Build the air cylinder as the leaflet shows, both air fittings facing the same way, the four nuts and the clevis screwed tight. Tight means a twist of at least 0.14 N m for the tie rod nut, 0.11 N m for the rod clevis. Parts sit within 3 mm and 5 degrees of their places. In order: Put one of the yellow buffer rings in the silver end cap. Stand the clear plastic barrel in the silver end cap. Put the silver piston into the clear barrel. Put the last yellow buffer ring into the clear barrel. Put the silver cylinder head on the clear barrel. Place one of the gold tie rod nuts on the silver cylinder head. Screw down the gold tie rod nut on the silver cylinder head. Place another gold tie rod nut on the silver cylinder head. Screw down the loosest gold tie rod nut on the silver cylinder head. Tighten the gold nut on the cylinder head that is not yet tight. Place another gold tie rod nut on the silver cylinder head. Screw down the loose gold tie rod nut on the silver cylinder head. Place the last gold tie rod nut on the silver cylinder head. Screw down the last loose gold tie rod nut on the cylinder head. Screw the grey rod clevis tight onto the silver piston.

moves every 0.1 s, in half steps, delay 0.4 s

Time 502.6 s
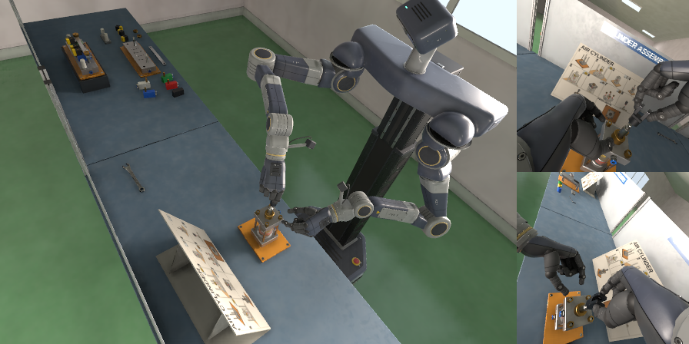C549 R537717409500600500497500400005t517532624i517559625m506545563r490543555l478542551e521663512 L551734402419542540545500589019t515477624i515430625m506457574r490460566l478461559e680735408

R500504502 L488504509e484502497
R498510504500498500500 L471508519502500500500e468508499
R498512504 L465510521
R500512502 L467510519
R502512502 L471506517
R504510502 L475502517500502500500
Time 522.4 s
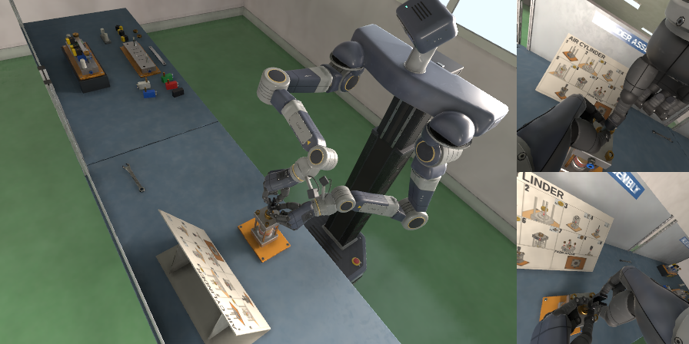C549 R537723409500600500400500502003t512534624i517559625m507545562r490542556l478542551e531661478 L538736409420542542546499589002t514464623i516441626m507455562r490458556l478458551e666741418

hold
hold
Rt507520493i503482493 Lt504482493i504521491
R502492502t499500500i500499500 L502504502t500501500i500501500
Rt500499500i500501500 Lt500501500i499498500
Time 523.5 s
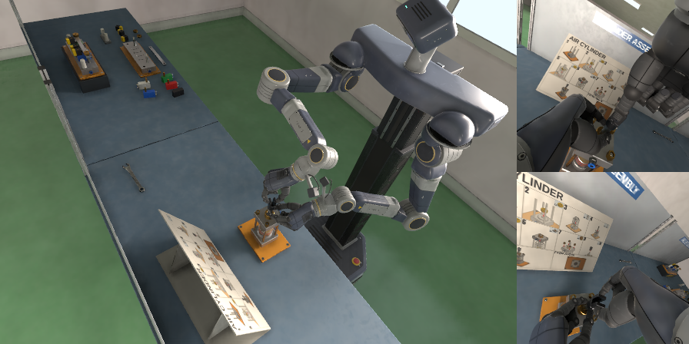C549 R536721409500600500400500502010t512529625i516564626m507545562r490543556l478542551e531660479 L539736408420542542546499589006t514467624i516438626m507455562r490458556l478458551e667740417

R446490596480486499500m499500505r500499505l500501504e472496647 L565462437495494486500m499500506r500500503l501501504
R448492594480486497500r500499505l501499504 L563460433495494486500m500500506r500500502l501501504
R450492592482488497500i500500501l501499504 L565462431493494486500m500500502r500500502
R450492592482488497500m500500501r500500502e521522661 L567462431493494486500m500500502r500500502
R450492594480486497500e543526662 L567462431495494484500r500500502
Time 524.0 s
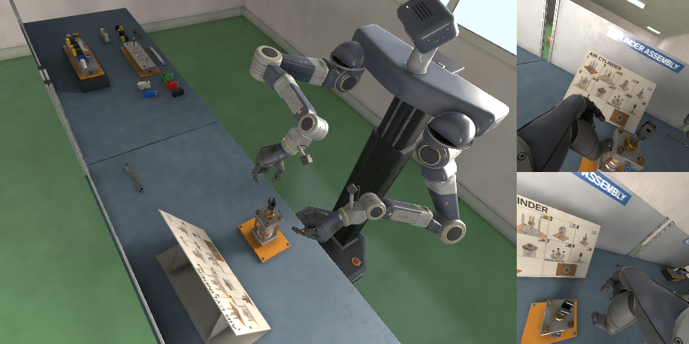C549 R528711424500599489400500495025t515519624i515574625m507543572r490541561l478540555e524654499 L560729393421549536542500591021t515478624i515428625m506457570r490460562l478460556e686729399

R448492594480486497500e561532657 L567462431495494484500m500499501r500500502
R448492594480488495500 L565462431493494486500e553398474
R448492594482488495500 L565462431495494486500
R446492594482488495500 L565462429495494486500
R446492592480488495500 L565462429495494486500
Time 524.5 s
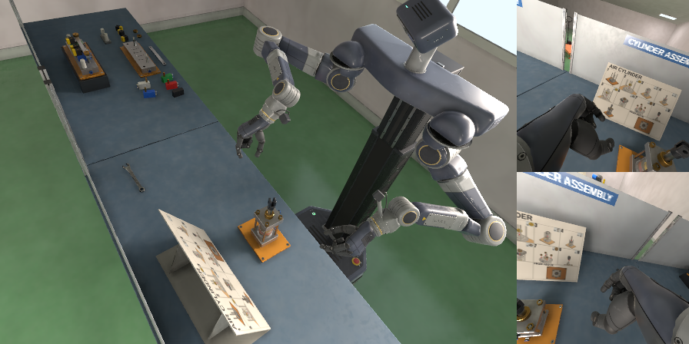C549 R514709448506596471402500481025t515519624i515575626m506543574r490540566l479539559e527659543 L578720373427562529536499593021t515478625i515428625m506457574r490460565l479461559e700710385

R448492592480486495500 L565464431495492484500
R452492588482486495500e558546537 L561466435497492486500
R454494582484488495500e539542520 L557468438497494486500e511496515
R452494582486488493500e526544507 L540478458e500546510
R450494586484486493500e512542499 L519492483500498496500e494538504
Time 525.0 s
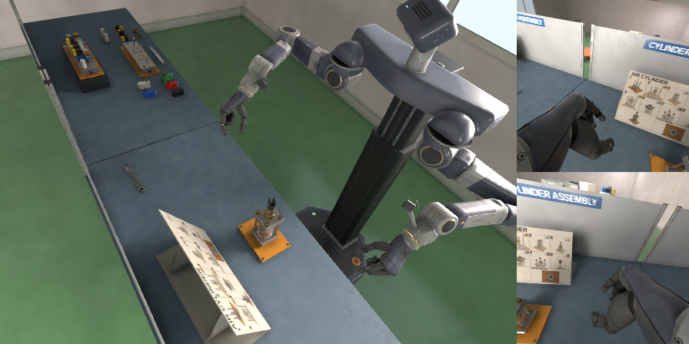C549 R500706473514588455405500470025t515519624i515575626m506543574r490540566l479539559e549671573 L596710353435573521530500595022t515478625i515428625m506456574r490460566l479461559e714682383

R465496563488490495500 Le498512500
R487498527
R502498504500498500500
hold
hold
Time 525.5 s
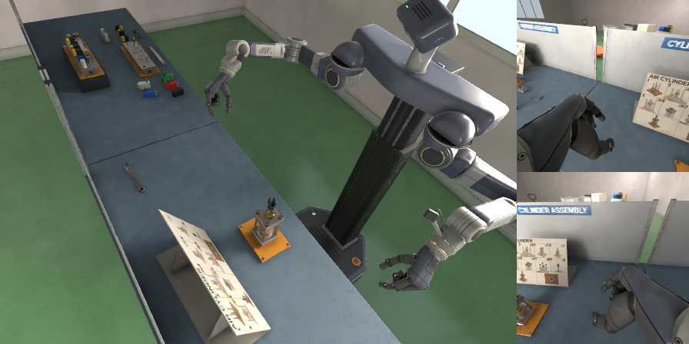C549 R486704495525579444409500459025t515519624i515575626m506543574r490540566l479539559e560683578 L606704341441579517526499596022t515478625i515428625m506456574r490460566l479461559e716681386

hold
hold
hold
hold
hold
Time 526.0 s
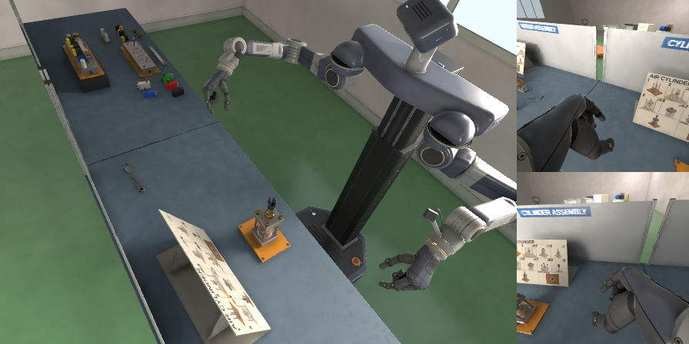C549 R486704497526579444409500458025t515519624i515575626m506543574r490540566l479539559e560685578 L606705342441579517526499597022t515478625i515428625m506456574r490460566l479461559e716681386

hold
hold
hold
hold
hold
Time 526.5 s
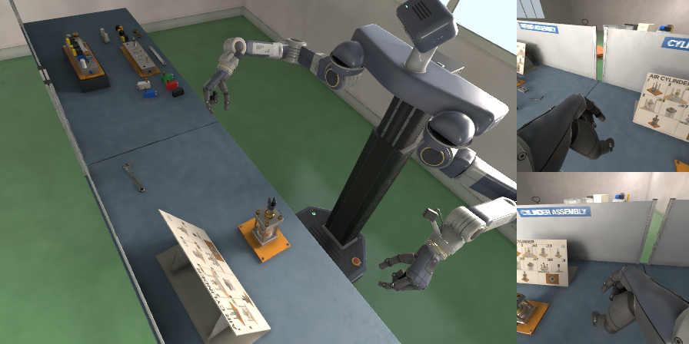C549 R486704497526579444409500458025t515519624i515575626m506543574r490540566l479539559e560684578 L606705342441579517526499597022t515478625i515428625m506456574r490460566l479461559e716681386

hold
hold
hold
hold
hold
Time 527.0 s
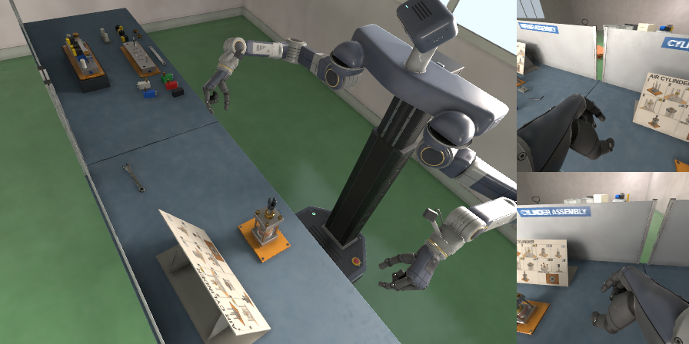C549 R486704497526579444409500458025t515519624i515575626m506543574r490540566l479539559e560684578 L606705342441579517526499597022t515478625i515428625m506456574r490460566l479461559e716681386

done
